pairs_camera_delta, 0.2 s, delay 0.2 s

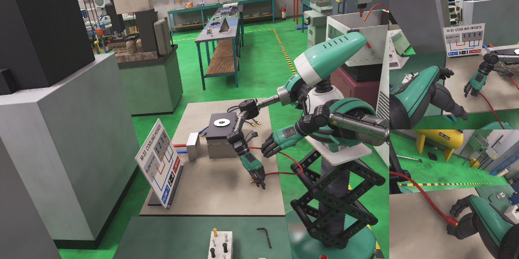R 290 230 1379, 17 87 47, 54 32 -78, 28, tips 15 25 124, 24 68 125, 6 68 125, -16 124 109, -34 110 93. L 322 64 1135, 7 54 84, 99 -16 2, 96, tips 15 12 123, 21 -106 124, 4 -106 125, -13 -107 122, -28 -104 102. Base. Camera 880, -14 -88 -45

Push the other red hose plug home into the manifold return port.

R: position x=+0 y=-1 z=+0 rotation rx=+0.0 ry=+0.0 rz=+0.0 thumb thumb_x=+0 thumb_y=+0 thumb_z=+0 index index_x=+0 index_y=+0 index_z=+0 middle middle_x=+0 middle_y=+0 middle_z=+0 ring ring_x=+0 ring_y=+6 ring_z=-2 little little_x=-1 little_y=+4 little_z=-1 | L: position x=+0 y=+0 z=+0 | base forward=+0 left=+0 turn_left=+0.0
